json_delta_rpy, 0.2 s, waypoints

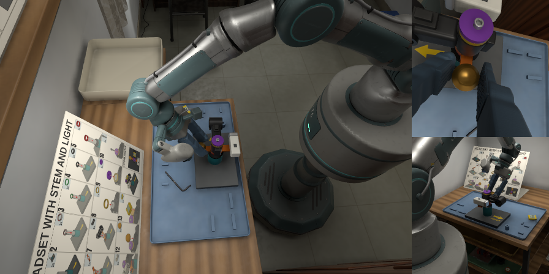R 524 254 124, -58 3 -81, -13 98 13, 34. Camera 464 571 801, 8 -48 -88, -98 -22 3

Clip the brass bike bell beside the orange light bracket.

{"arm": {"position": {"x": -0.7, "y": 0.0, "z": -3.9}, "rotation": {"roll": -0.1, "pitch": -0.2, "yaw": -0.5}, "grip": 0.25}}
